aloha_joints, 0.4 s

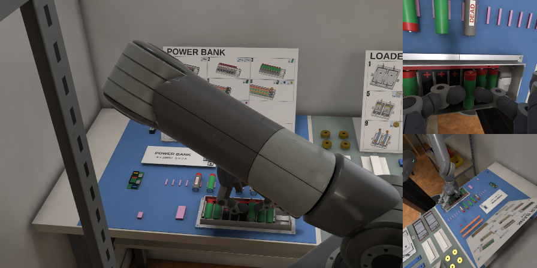R joints -35 61 -56 118 43 52 67, 472 -133 29, -16 -16 -97, -70 -68 23, 11, tips 0 -19 158, 30 109 169, 0 15 160, -30 112 168. Torso joints 819. Base. Camera -150 449 860, 67 -47 -57, -60 -79 -5
[-0.616, 1.063, -0.969, 2.052, 0.757, 0.906, 1.164, 0.07, 0.000, -0.019, 0.158, 0.030, 0.109, 0.169, 0.000, 0.015, 0.160, -0.030, 0.112, 0.168, 0.819, 0.000, 0.000, 0.000]

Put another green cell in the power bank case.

[-0.608, 1.072, -0.959, 2.049, 0.770, 0.898, 1.160, 0.00, 0.000, -0.017, 0.157, 0.030, 0.115, 0.164, 0.000, 0.012, 0.158, -0.030, 0.116, 0.164, 0.819, 0.000, 0.000, 0.000]
